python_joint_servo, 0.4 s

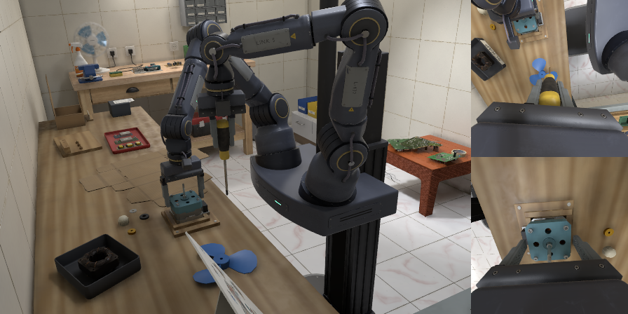R joints -21 42 3 102 -28 47 133, 436 -48 79, 0 0 -100, 100 3 0, 96. L joints -15 9 14 100 -20 82 -71, 368 131 302, 0 0 -100, -97 25 0, 29. Torso joints 500. Base. Camera 698 995 640, -36 -85 -38, -91 40 -5
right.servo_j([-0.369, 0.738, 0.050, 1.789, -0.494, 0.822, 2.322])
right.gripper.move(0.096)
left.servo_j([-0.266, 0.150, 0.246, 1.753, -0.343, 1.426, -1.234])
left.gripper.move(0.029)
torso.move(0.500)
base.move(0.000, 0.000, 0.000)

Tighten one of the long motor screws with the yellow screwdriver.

right.servo_j([-0.377, 0.703, 0.059, 1.776, -0.475, 0.869, 2.309])
left.servo_j([-0.266, 0.150, 0.246, 1.752, -0.343, 1.426, -1.234])
left.gripper.move(0.000)
